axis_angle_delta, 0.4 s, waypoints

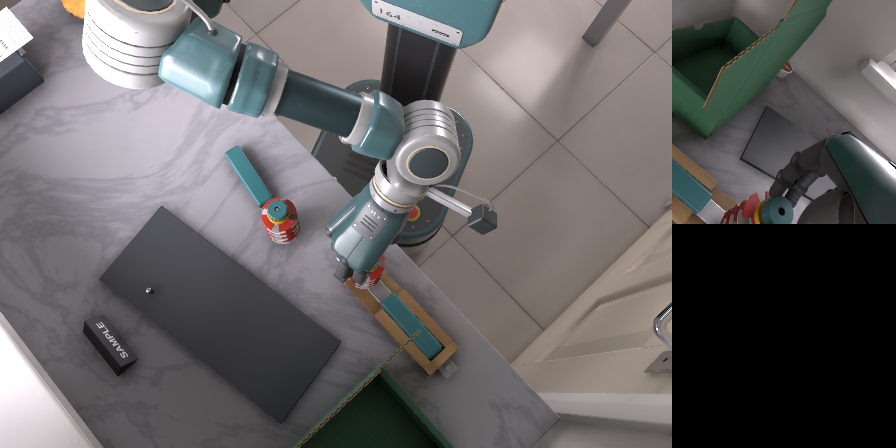R 434 86 136, -1 2 -100, 95 -31 -1, 19, tips 14 30 124, 24 64 125, 6 65 125, -10 40 58, -21 40 53. Camera 609 119 981, -23 -11 -97, -40 92 -1

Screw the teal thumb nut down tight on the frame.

position: -0.2 0.1 -0.1; rotation: -0.02 0.01 -1.00 49.0; gripper: 0.5; thumb: 0.1 0.9 -0.3; index: -0.1 -0.5 -0.1; middle: 0.0 -0.5 -0.1; ring: -0.1 0.1 -0.1; little: 0.0 0.1 -0.1
